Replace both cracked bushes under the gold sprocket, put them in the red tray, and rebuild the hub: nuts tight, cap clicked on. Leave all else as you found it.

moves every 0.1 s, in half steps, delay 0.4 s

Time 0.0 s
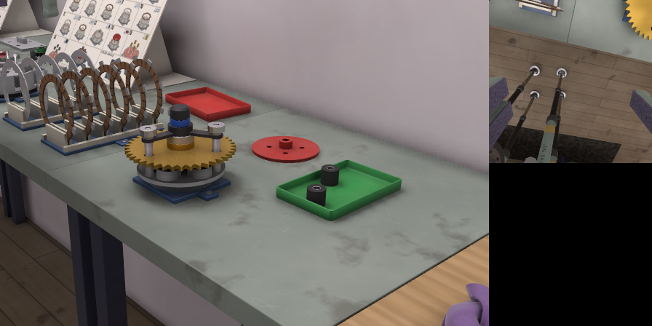C522 R419539489500600500582500442120e364516550

hold
B501498500
B504492500
B507483500
B510475500
B513468500
B515465500
B516462500
B516461500
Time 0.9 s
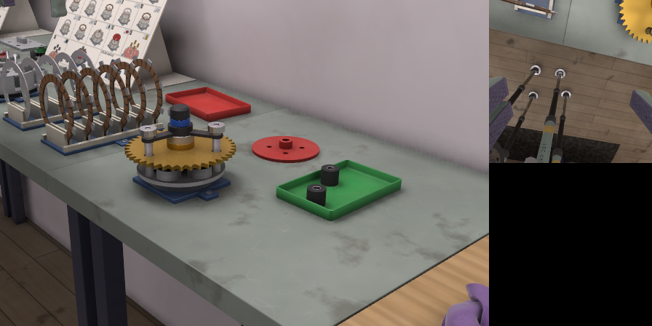C522 R422539489500600500582500442120e367516549

B515464500
B514468500
B512473500
B509480500
B505488500
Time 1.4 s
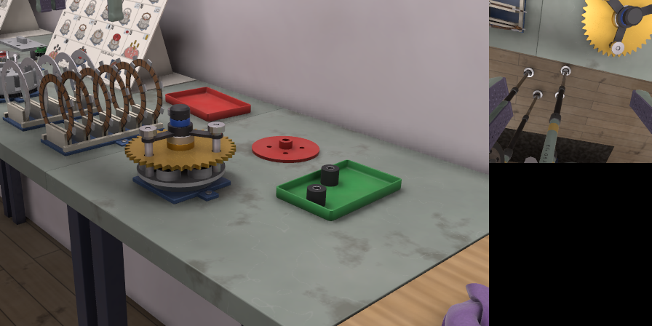C522 R444539484500600500582500442120e387517545

hold
hold
hold
hold
hold
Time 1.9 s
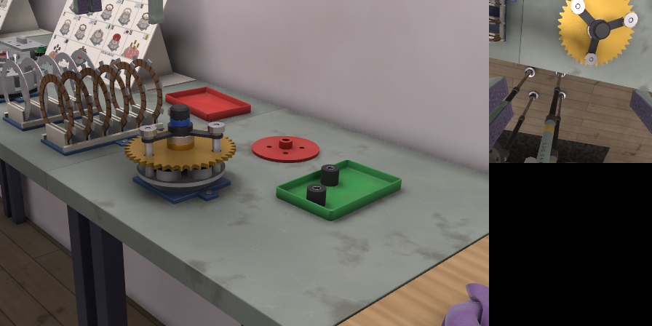C522 R456540481500600500582500442120e401516542

hold
R523524505500500500460
R551548509500500500460
R577562513500500500460
R587562515500500500460
R571562512501500498460
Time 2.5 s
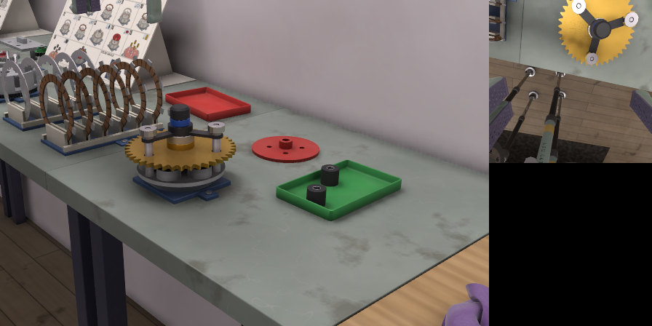C522 R456539481500600500582500442120e401516542

R545560507501500498460
R519540503501500498460
R506520502499500497461
R500508500
hold
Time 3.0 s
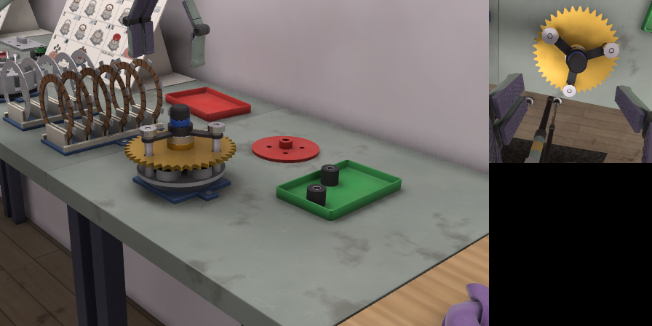C522 R472553484499600500582501442095e411524541

hold
hold
R500524500
R499548502
R499554502
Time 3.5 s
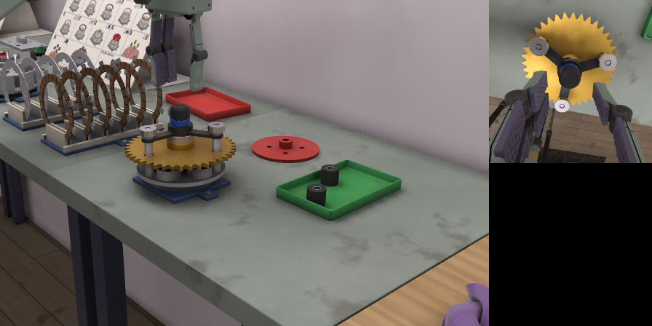C522 R476560485500600500582500442049e412527542

R500546500
R498536499
R500528500500500500475
R500514500
hold
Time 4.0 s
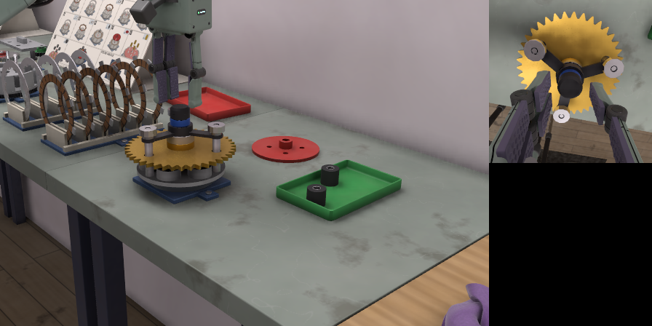C522 R476568485500600500582500442042e412530544

hold
hold
hold
hold
hold
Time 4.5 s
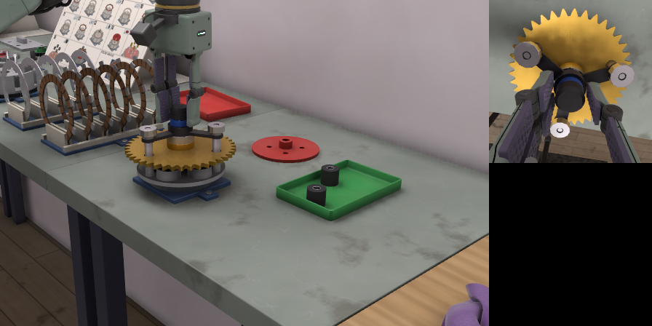C522 R476574485500600500582500442032e411533545

R500496500
R500472500
R502446508
R512446548500506500500
R523474591500514500500e464480508
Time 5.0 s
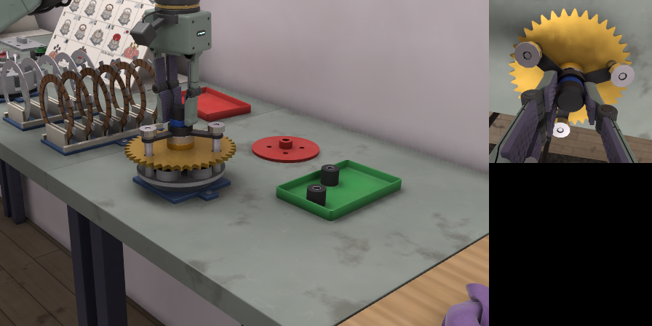C522 R476574485500600500582500442028e411533545

R530514616499524502500e458502518
R529546618502530501500e459512519
R524580603503534499500e467522519
R521598587501534498500
R513602558501528498500
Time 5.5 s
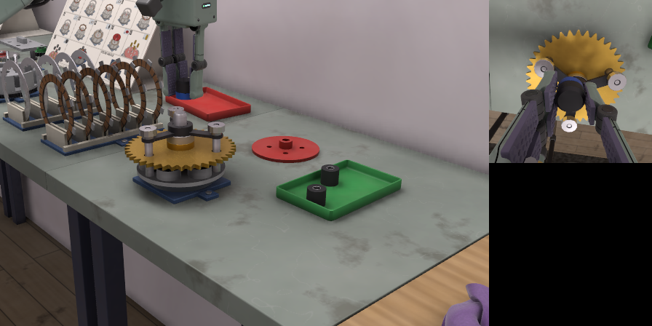C522 R478566494500600499579500438028e408530545

R509590530501520498500
R504564509
R500536500
R498516499
hold
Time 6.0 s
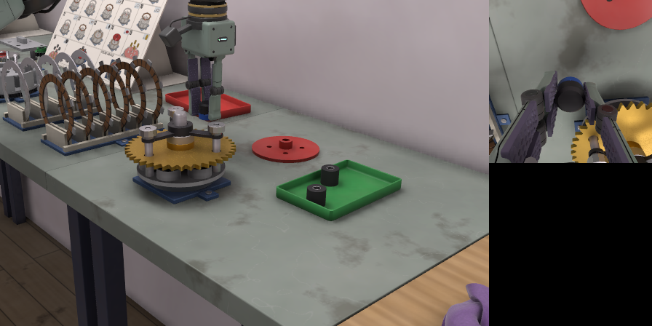C522 R484585519500600499559500419028e401538550

hold
hold
R503502499
R503508499
R500518500
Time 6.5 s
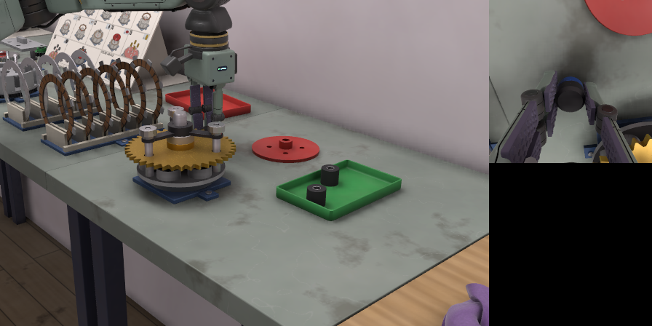C522 R485595520500600500555500417028e400543552

R500524500
R500518500
R501506498500500500515
hold
R500500500
hold
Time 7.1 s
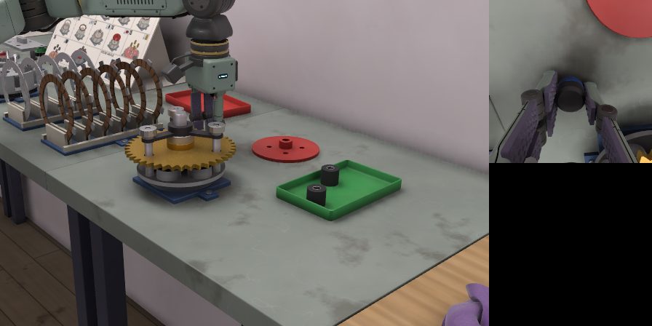C522 R485598521500600500555500417028e401545552

hold
hold
R500466500
R499426497500506500496
R492392486500536500500
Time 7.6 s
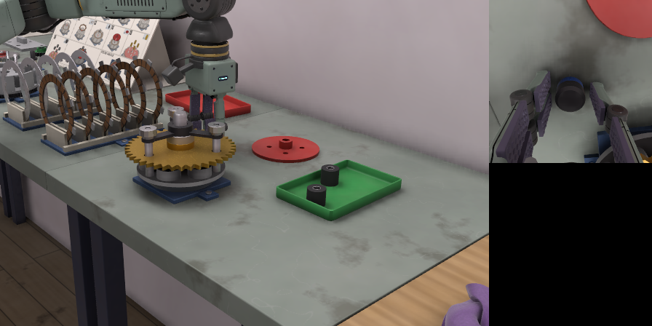C522 R485599520500600500555500417043e401545552

R483380470500570500500
R469388445500596500500
R456408420502608501500
R450448414502604501500e499468490
R456482424499588502500e497478493
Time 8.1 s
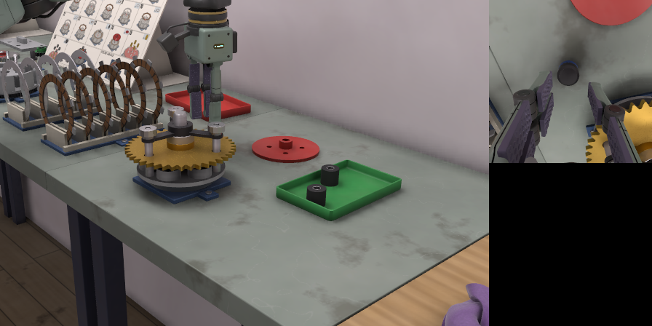C522 R484582519500600500540500408039e401539551

R473508457499552502500
R491520485499520502500
R499516497
hold
hold
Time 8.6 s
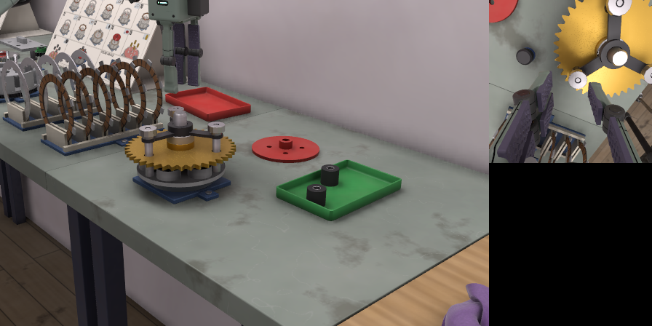C522 R473566500501600500457501410039e401530548

hold
R499514502
R499528502
R499538502
R500540500500500500473
R500526500
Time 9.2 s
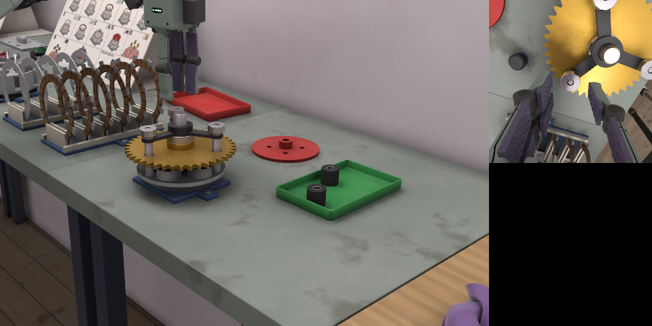C522 R473568499500600500454500411039e402532548

hold
hold
R500500500
hold
hold
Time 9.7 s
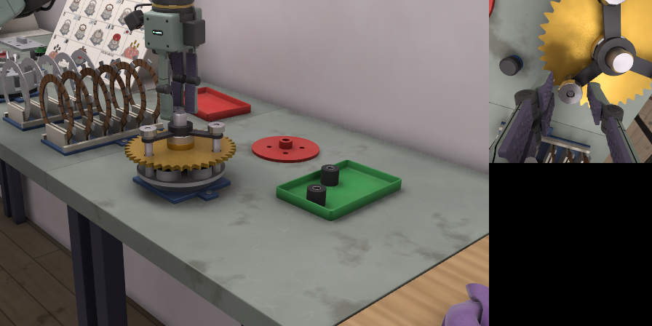C522 R473576499500600500454500411034e401536550

hold
R500500500500492500500
R500500500500450500500
R500500500500404500500
R499500502500382500500
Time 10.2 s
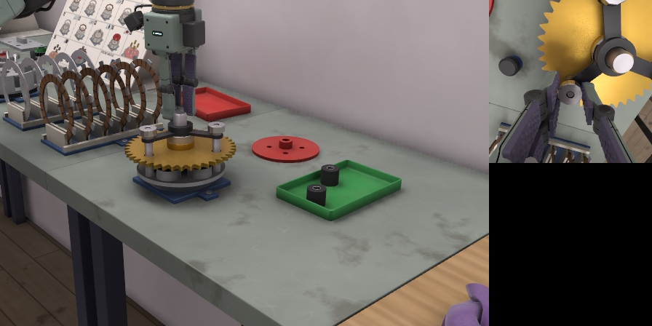C522 R473576499500600500454500411024e401536550

R499500502500376500500e480448487
R499500502500378500500
R499500502500376500500e493478493
R500500500500378500500e500500500
R500500500500378500500e500500500
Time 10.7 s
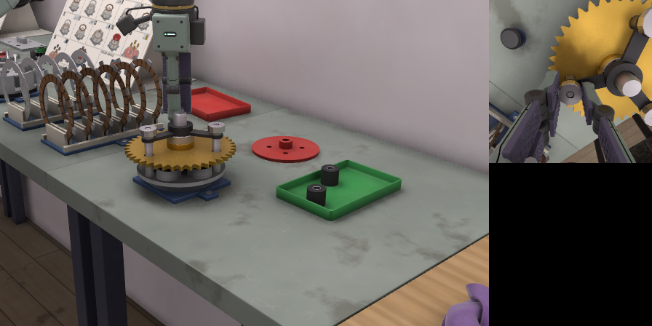C522 R473576499500600500498500400023e399531549

R500500500500378500500e502504501
R499500502500378500500e500500500
R499500502500376500500e501506503
R500500500500378500500e500500500
R500500500500378500500e500500500
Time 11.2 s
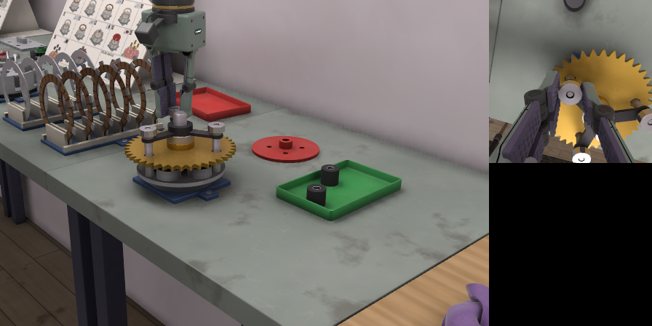C522 R473576499500600500594500465023e397525547

R500500500500376500500e502504501
R500500500500378500500e500498500
R500500500500378500500e498496499
R500500500500378500500e497492498
R500500500500376500500e499504502
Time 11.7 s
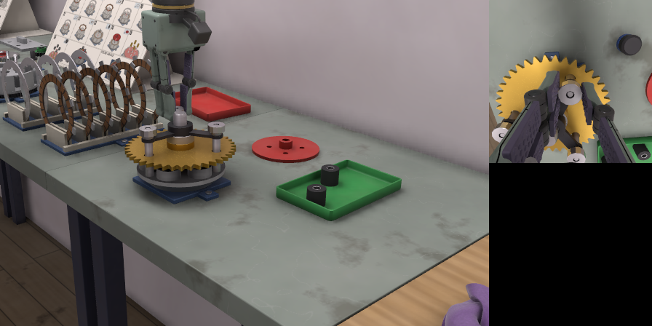C522 R473576499500600500572500569023e397525547

R500500500500378500500e500500500
R500500500500376500500e502504501
R500500500500376500500e499502502
R500500500500376500500e501498498
R500500500500376500500e502504501
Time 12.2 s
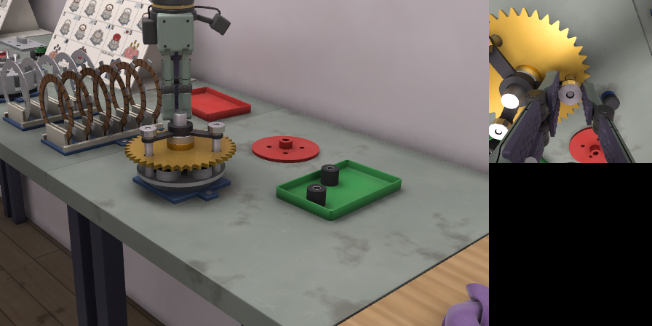C522 R473576499500600500481500598023e397525547

R500500500500378500500e498496499
R500500500500380500500e491476492
R502500501500384500510e496488495
R502500501500426500507
R501500503500470500500
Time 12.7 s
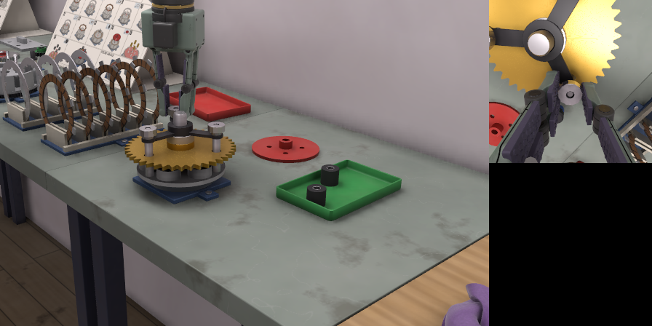C522 R473576499500600500401500513023e397525547

Re502502501
R498500499
hold
hold
hold
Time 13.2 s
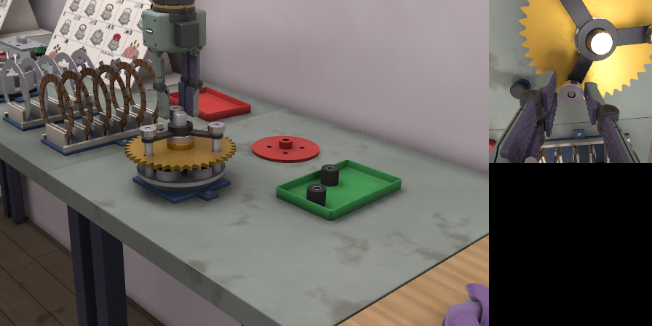C522 R473576499500600500420500440030e396523546

R500498500500550500500
R501498498500600500500
R501500498500622500500e519552515
R500500500500622500500
R500500500500624500500e511524505
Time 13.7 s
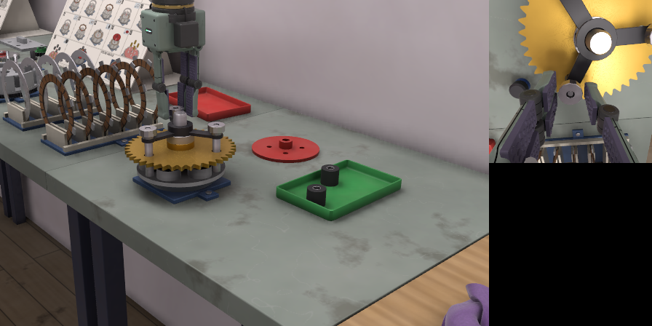C522 R473576499500600500418500443030e396523547

R500500500500622500500e506510502
R500500500501624498500e500500500
R500500500501620498500e502506501
R500500500500620500500e501496498
R500500500500624500500e501498498
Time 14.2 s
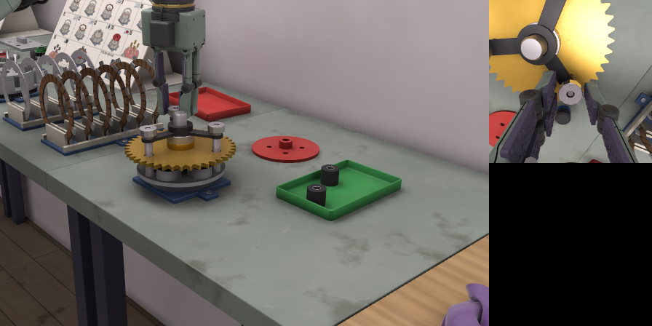C522 R473576499500600500412500548030e400533549

R500500500500622500500e497490498
R500500500500622500500
R500500500500622500500e498496499
R500500500500624500500
R500500500500622500500e498494499
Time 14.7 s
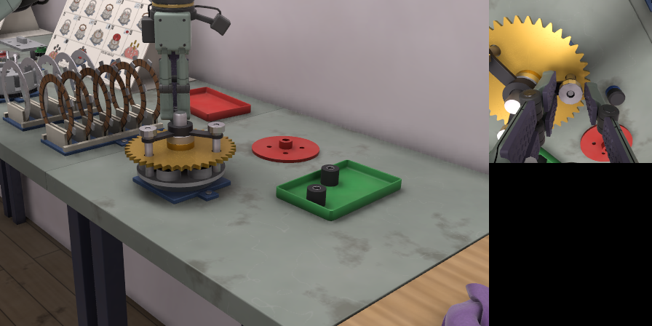C522 R473576499500600500505500600030e400533549

R500500500500622500500
R499500502500620500500e498494499
R500500500500622500500e503502499
R500500500500622500500e498494499
R501500498500624500500e502506501
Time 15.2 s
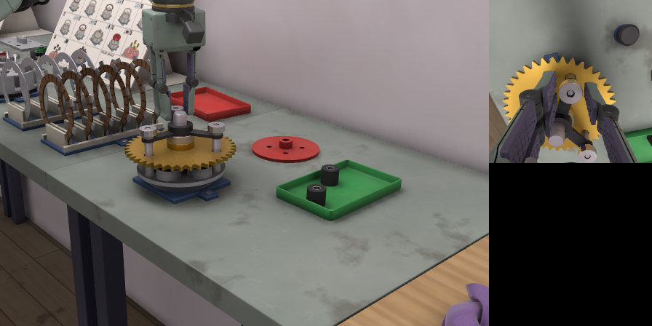C522 R473576499500600500592500539030e400533549

R500500500500622500500e498496499
R500500500500614500482
R500500500500570500500e502506501
R500500500500514500500
R500500500500450500500
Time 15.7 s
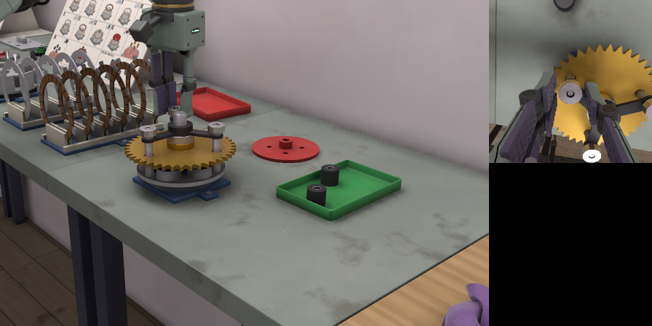C522 R473576499500600500575500434030e400534549

R500500500500404500500
R500500500500384500500
R500500500500380500500
R500500500500378500500e494478494
R500500500500378500500e498494499
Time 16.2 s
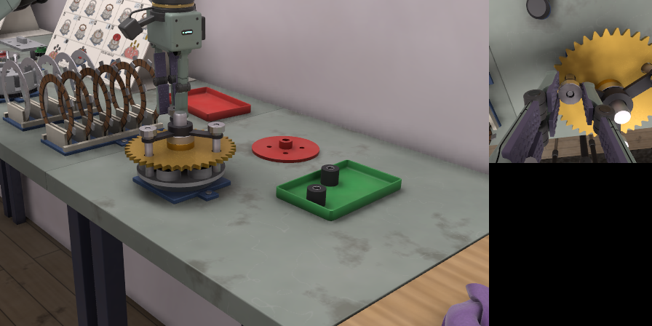C522 R473576499500600500563500422024e400533549

R500500500500380500500e500500500
R500500500500378500500e499494497
R500500500500378500500e498498499
R500500500500378500500e502504501
R500500500500378500500e500498500
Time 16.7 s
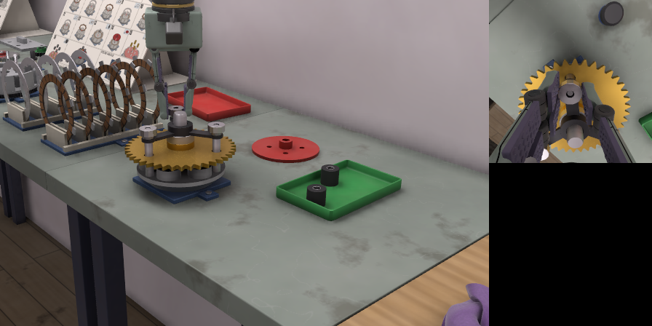C522 R473576499500600500598500522024e397525547

R500500500500376500500e502502501
R500500500500378500500e498498499
R500500500500378500500e500502500
R500500500500380500500e502502501
R500500500500378500500e500500500
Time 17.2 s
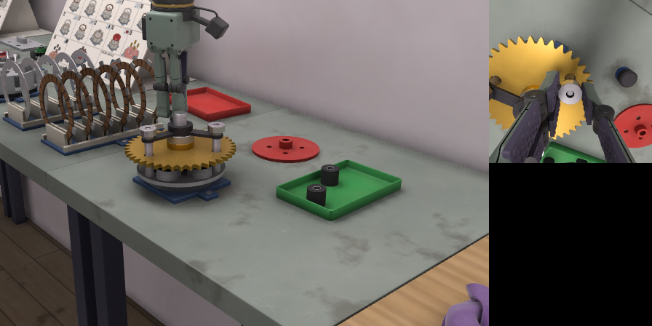C522 R473576499500600500523500597023e397524547

R501500498500380500500e502504501
R501500498500378500500e500500500
R501500498500378500500e502502501
R500500500500380500500e496488495
R500500500500378500500e498492496
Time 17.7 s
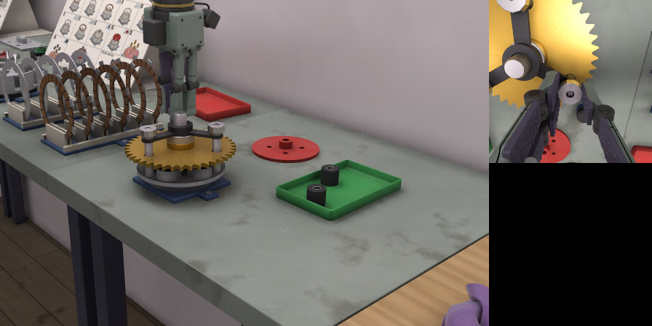C522 R473576499500600500423500564023e397525547

R500500500500384500510e498490496
R500500500500428500507
hold
R500500500500496500500
hold
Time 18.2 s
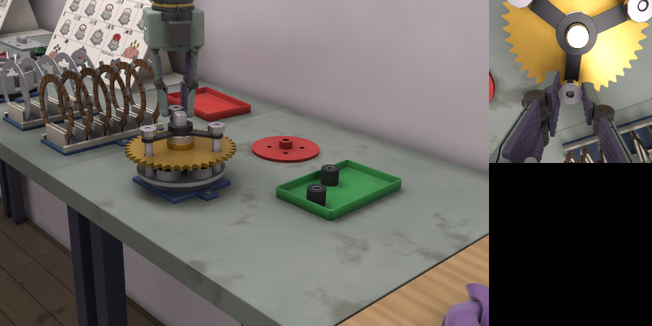C522 R473576499500600500405500469023e396524547

hold
R500500500500550500500
R500500500500600500500e516546515
R500500500500622500500
R500500500500622500500
R500500500502622501500e508522505
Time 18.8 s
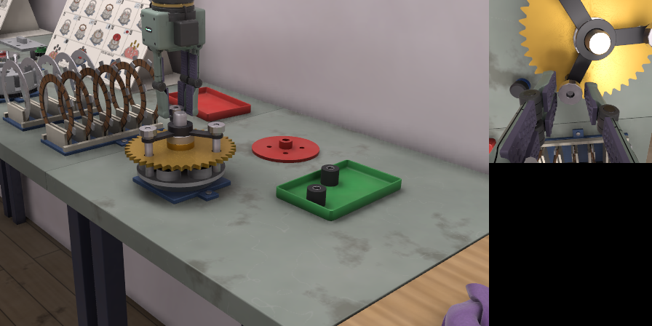C522 R473576499500600500418500443031e396522546

R500502500502624501500e508514503
R500500500500622500500e500500500
R500500500500624500500e502504501
R500500500500624500500e498496499
R501500498500622500500e502504501
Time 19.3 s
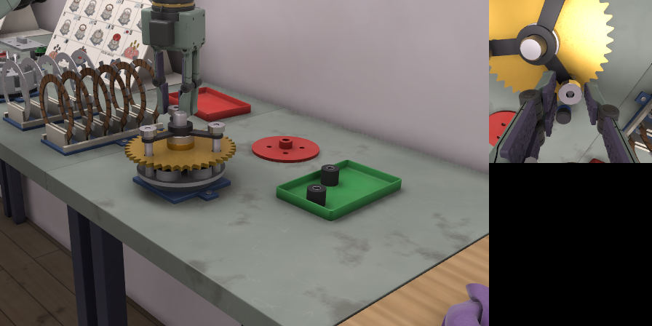C522 R473576499500600500412500547031e400533549

R500500500500622500500e498498499
R500500500500620500500e500502500
R500500500500622500500e496494500
R500500500500626500500e502504501
R500500500500624500500e498496499
